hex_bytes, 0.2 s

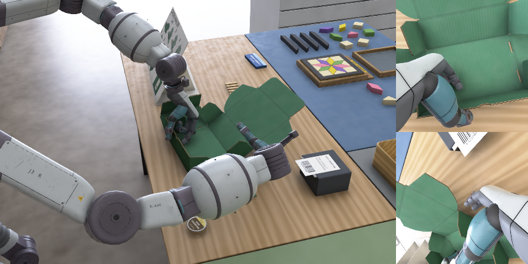R 132 839 1116, -43 3 90, 34 93 13, 119, tips 21 -24 146, 30 140 148, 2 143 148. L -104 903 1246, -36 76 -54, -67 -61 -42, 35, tips 21 -17 153, 22 -90 154, 8 -54 93. Base. Camera 941, -2 58 82, 100 4 0

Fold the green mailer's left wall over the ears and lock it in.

8008008008008008000008008008008008008008197E8813800800800800800800A6C8097F580D8017CE800800800800800800800
